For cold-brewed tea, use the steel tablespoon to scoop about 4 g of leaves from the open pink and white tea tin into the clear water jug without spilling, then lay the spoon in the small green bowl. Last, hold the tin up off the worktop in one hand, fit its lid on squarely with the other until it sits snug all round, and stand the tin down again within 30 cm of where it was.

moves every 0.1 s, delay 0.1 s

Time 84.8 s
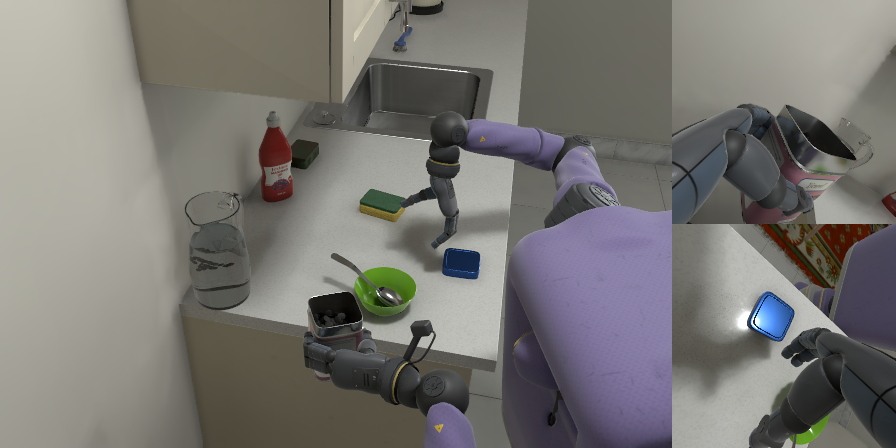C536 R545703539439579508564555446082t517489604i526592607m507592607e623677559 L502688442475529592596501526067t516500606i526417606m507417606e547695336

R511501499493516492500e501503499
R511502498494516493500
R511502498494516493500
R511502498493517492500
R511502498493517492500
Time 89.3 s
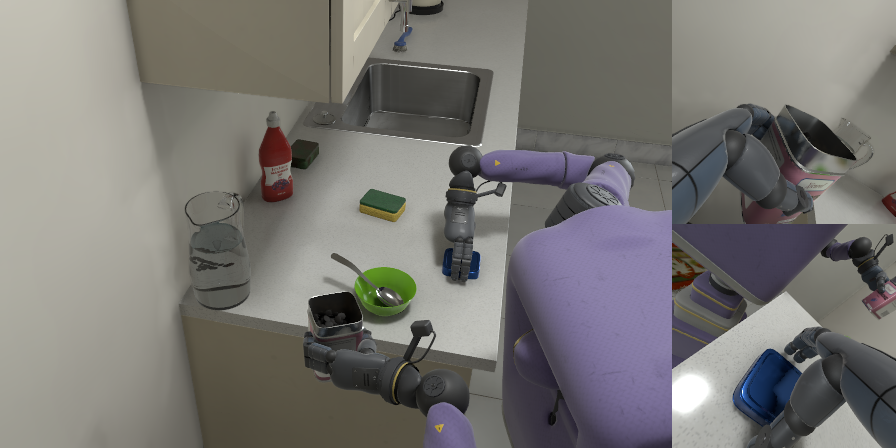C536 R567725537500600500479500402082t517482600i526598603m507598603e640682551 L502688442475529592596501526067t516500606i526417606m507417606e547695336

hold
Rt500500501
Rt499502501i500497502m500497502
Rt499504503i500495503m500495503
Rt500505503
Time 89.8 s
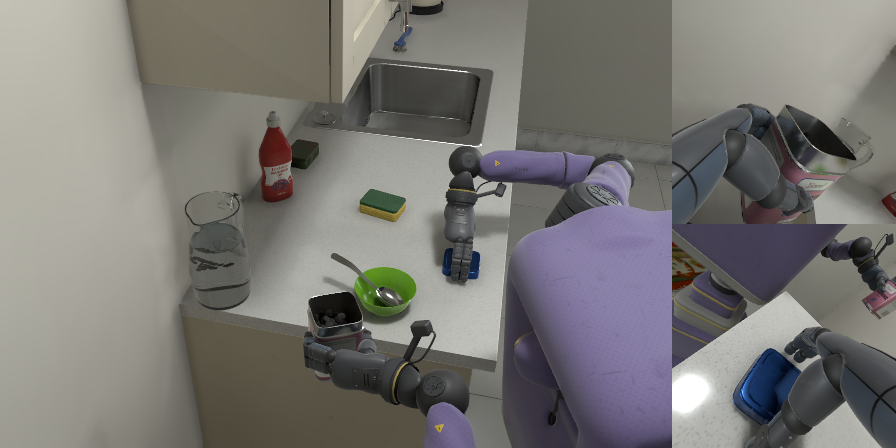C536 R567725537500600500479500402082t517482601i526598603m507598603e640682551 L502688442475529592596501526067t516500606i526417606m507417606e547695336

Rt500505502i500495502m500495502
Rt500507502i500495501m500495501
Rt500506502
Rt500503501i500494500m500494500
Ri500494500m500494500
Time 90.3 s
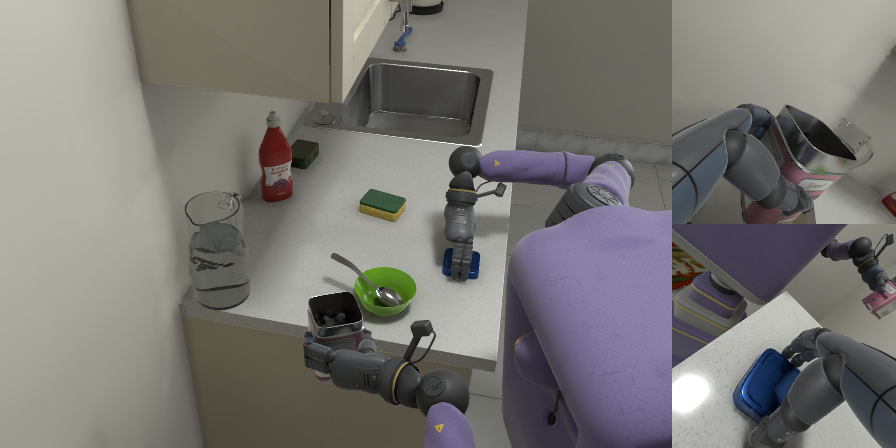C536 R567725537500600500479500402082t517491604i526590606m507590606e640682551 L502688442475529592596501526067t516500606i526417606m507417606e547695336

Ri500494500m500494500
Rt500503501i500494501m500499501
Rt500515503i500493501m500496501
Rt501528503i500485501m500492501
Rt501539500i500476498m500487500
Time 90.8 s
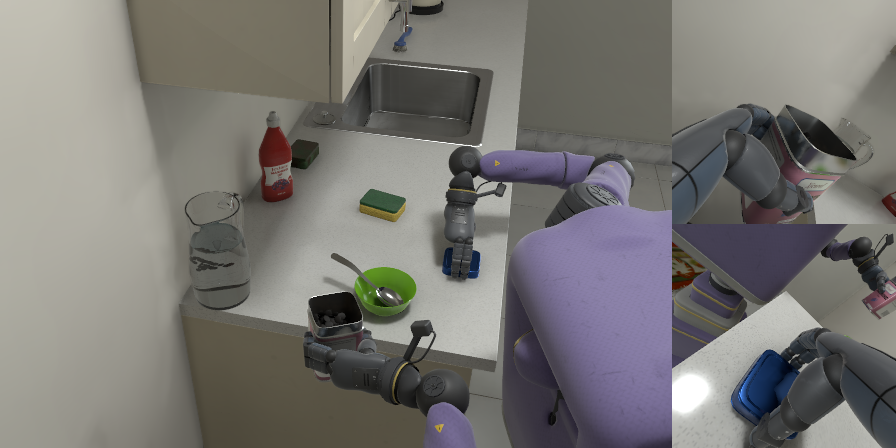C536 R567725537500600500479500402078t517492605i526585607m507585607e640682551 L502688442475529592596501526067t516500606i526417606m507417606e547695336

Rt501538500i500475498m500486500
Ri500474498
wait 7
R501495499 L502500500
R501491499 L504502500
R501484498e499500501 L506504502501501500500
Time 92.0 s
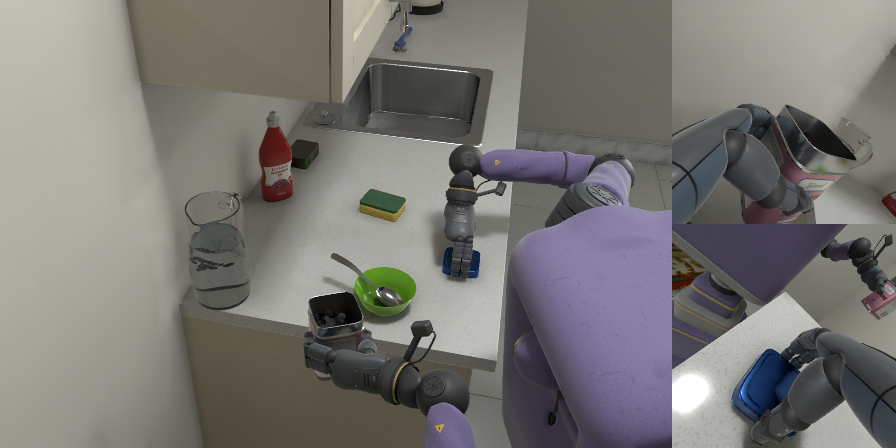C536 R567724537500600501479501402075t517494606i526585607m507585607e640682551 L502688442475529592596501526067t516500606i526417606m507417606e547695336

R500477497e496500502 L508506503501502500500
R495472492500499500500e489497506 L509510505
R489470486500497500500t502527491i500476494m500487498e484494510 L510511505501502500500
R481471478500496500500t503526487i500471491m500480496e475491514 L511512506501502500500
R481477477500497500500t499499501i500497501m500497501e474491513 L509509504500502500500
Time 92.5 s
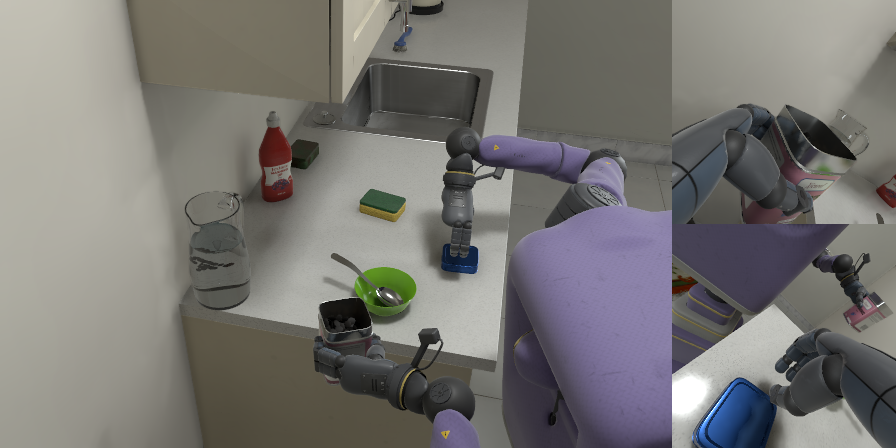C536 R563711533500600501482500402007t518536602i526559605m507559605e637681553 L506694445478528593597500523067t516500606i526417606m507417606e549699337

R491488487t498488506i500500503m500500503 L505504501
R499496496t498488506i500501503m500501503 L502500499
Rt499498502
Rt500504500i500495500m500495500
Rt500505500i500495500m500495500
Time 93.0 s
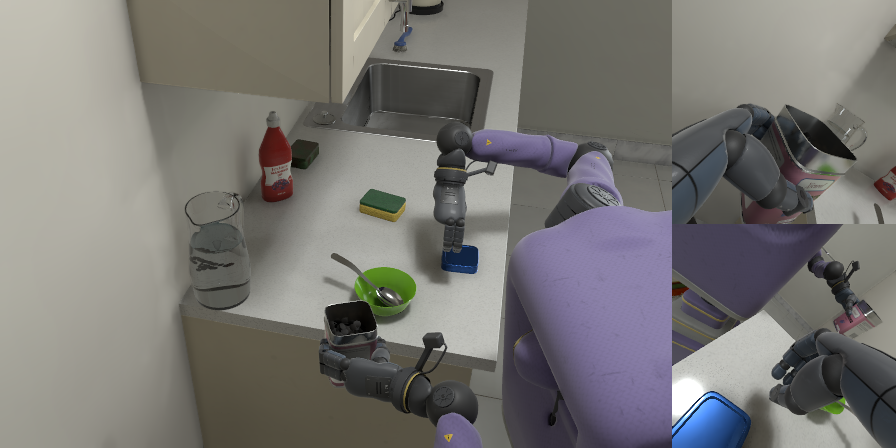C536 R559707528500600500483500401006t517532606i526553607m507553607e630679556 L508696446479529593598500522067t516500606i526417606m507417606e550701338

R501498499t500501500i500499500m500499500
R502499500t500481500i500514500m500514500
R503500502t500471500i500523500m500524500
R504501505t500462500i500531501m500530501
R506502507t500463495i500532498m500533497
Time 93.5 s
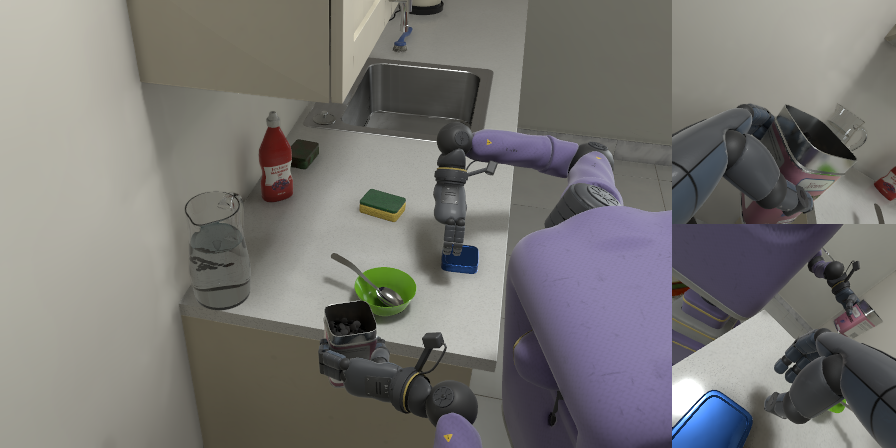C536 R559707529500600500483500401037t517515607i526567607m507567607e631679556 L508696446479529593598500522067t516500606i526417606m507417606e550701338

R508504510i500527495
R509505511t500485494i500516495m500516495
R509505512t500494497
R509506513
R508506512e505504497
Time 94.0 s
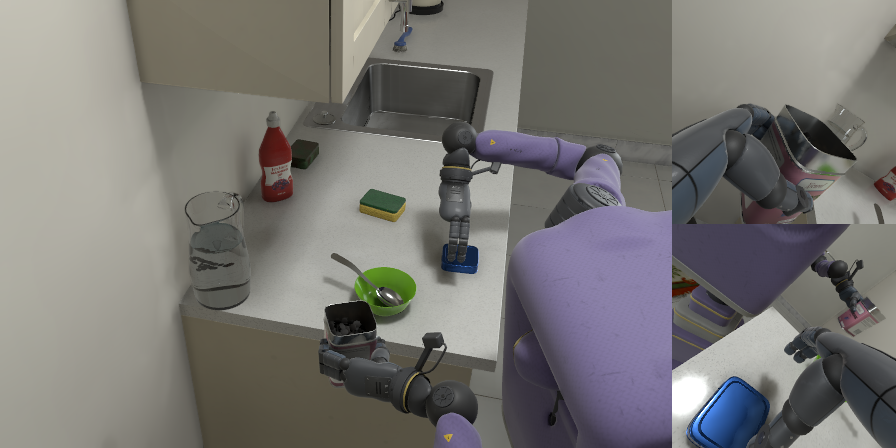C536 R563711535500600500483500401082t517483601i526598603m507598603e635679554 L508696446479529593598500522067t516500606i526417606m507417606e550701338

R508505511500500500500e503506497
R507505510e503503498
R506505508
R504505504
R502505501
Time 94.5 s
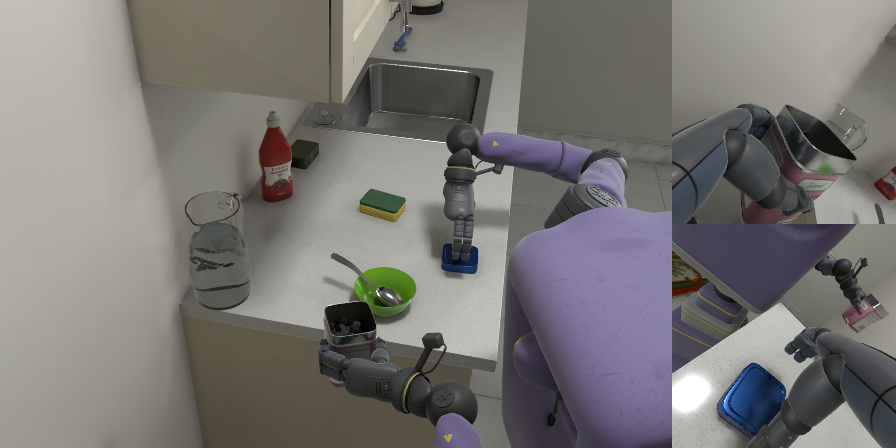C536 R566714541500600500483500401082t517482601i526599602m507599602e637681553 L508696446479529593598500522067t516500606i526417606m507417606e550701338

R501506500
R501506499
R502505499
R502504499
R501503499
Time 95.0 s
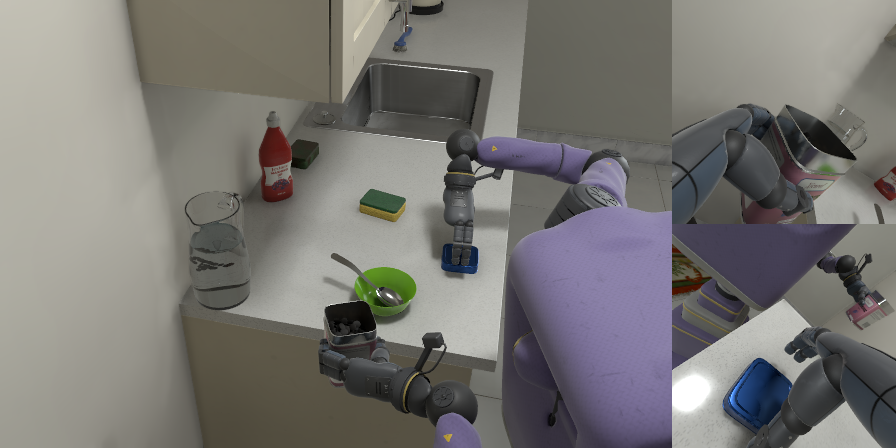C536 R566718542500600500483500401082t517482601i526599602m507599602e638681553 L508696446479529593598500522067t516500606i526417606m507417606e550701338

hold
R501500499
R501499499
hold
hold
R501500499
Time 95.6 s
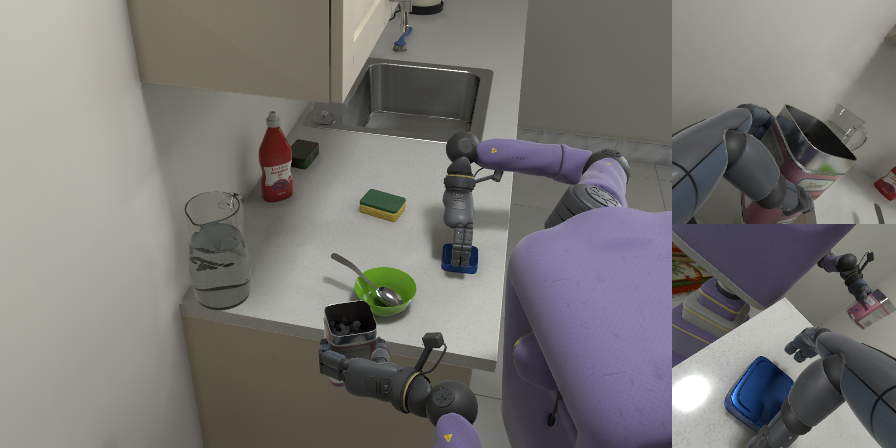C536 R566719542500600500483500401082t517482601i526599602m507599602e638681552 L508696446479529593598500522067t516500606i526417606m507417606e550701338

R501502499
R502505500
R502507500e500504499
R502508499e499505499
R501507499
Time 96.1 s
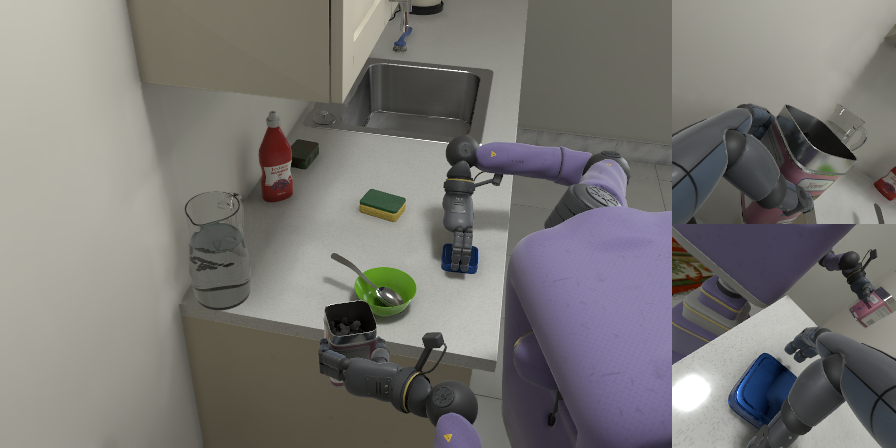C536 R566722542500600500483500401082t517482601i526599602m507599602e638682552 L508696446479529593598500522067t516500606i526417606m507417606e550701338

R501506499
R501504500
R501503500
hold
hold
